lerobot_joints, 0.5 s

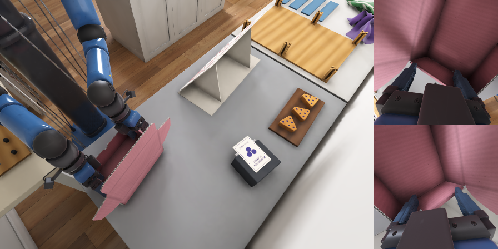R joints -3 -4 106 -4 -73 -80, 514 -203 62, 49 -4 -87, 86 -10 49, 94. L joints -34 8 96 -17 -85 -42, 504 6 76, 42 7 -90, -87 -24 -43, 94. Torso joints 747. Base. Camera 814 -145 748, -27 37 -89, 81 59 0
{"right_j1.pos": -3.4, "right_j2.pos": -4.3, "right_j3.pos": 106.0, "right_j4.pos": -3.9, "right_j5.pos": -72.6, "right_j6.pos": -79.9, "right_grip.pos": 100, "left_j1.pos": -34.1, "left_j2.pos": 7.6, "left_j3.pos": 96.2, "left_j4.pos": -17.0, "left_j5.pos": -85.1, "left_j6.pos": -42.2, "left_grip.pos": 100, "t1.pos": 746.9, "forward.pos": 0.0, "left.pos": 0.0, "turn_left.pos": 0.0}

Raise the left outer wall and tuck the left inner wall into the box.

{"right_j1.pos": -2.6, "right_j2.pos": -1.7, "right_j3.pos": 101.0, "right_j4.pos": -4.1, "right_j5.pos": -75.2, "right_j6.pos": -80.9, "right_grip.pos": 100, "left_j1.pos": -33.4, "left_j2.pos": 7.7, "left_j3.pos": 91.7, "left_j4.pos": -18.1, "left_j5.pos": -82.6, "left_j6.pos": -43.7, "left_grip.pos": 100, "t1.pos": 745.6, "forward.pos": 0.0, "left.pos": 0.2, "turn_left.pos": 0.0}
